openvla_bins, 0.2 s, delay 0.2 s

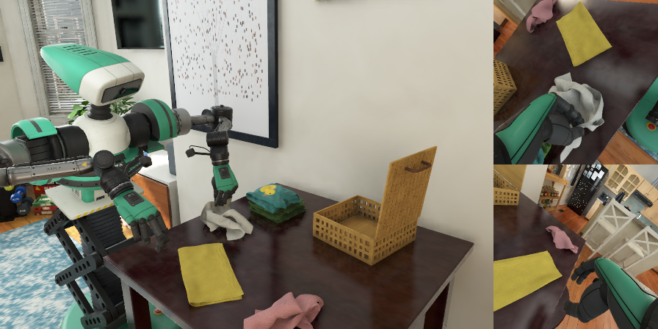R -224 187 929, 15 94 32, 75 10 -66, 40, tips 15 19 124, 23 74 125, 6 74 125, -10 40 66, -22 39 59. L -100 130 1346, -17 76 63, -43 -63 64, 0, tips 16 -37 126, 24 -52 126, 8 -50 127, -10 -43 56, -22 -42 51. Camera 1352, -3 -95 -32

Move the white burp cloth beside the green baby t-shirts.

128 128 128 128 128 128 106 128 128 128 128 128 128 128 128 128 128 128 128 128 128 128 127 130 129 130 128 128 0 128 128 128 128 128 128 128 128 128 128 128 128 128 128 128
